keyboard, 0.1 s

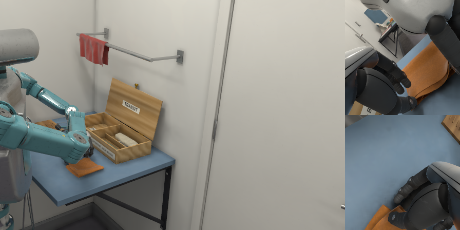R -407 840 1503, 18 96 -21, -65 28 71, 16, tips 15 31 124, 21 62 126, 4 62 125. L -339 840 1570, 23 94 -24, -64 33 70, 16, tips 15 -31 124, 21 -63 125, 4 -62 125. Base. Camera 1675, 3 36 93, 100 -9 0

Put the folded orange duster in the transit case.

R> a1 r2 w2 i1 j1 L> a2 r1 w2 i1 j1
